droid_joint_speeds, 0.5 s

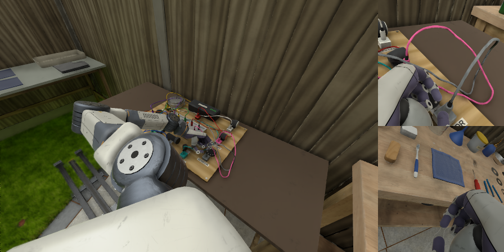R joints -46 70 68 124 79 -79 16, 392 -471 1064, 0 0 -100, 100 0 0, 6, tips 18 32 106, 18 62 108, 7 44 74, -10 40 66, -22 39 59. L joints 109 121 -139 100 146 -41 -39, 312 462 852, 11 -73 -68, -99 -14 -1, 7, tips 17 -31 106, 18 -63 108, 6 -42 73, -10 -41 64, -22 -40 57. Torso joints 703. Base. Head 69 42. Camera 80 78 1421, 26 70 -67, 93 -35 0

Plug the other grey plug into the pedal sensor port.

[0.00, 0.00, 0.00, 0.00, 0.00, 0.00, 0.00, 0.93, 0.000, 0.000, 0.000, 0.000, 0.000, 0.000, 0.000, 0.000, 0.000, 0.000, 0.000, 0.000, 0.000, 0.000, 0.000, -0.55, 0.05, 0.94, 0.30, -0.32, -0.11, 0.53, 0.93, 0.000, 0.000, 0.000, 0.000, 0.002, 0.000, 0.000, 0.000, 0.000, 0.000, 0.002, 0.001, 0.001, 0.002, 0.003, -0.001, 0.000, 0.000, 0.000, 0.00, 0.00]
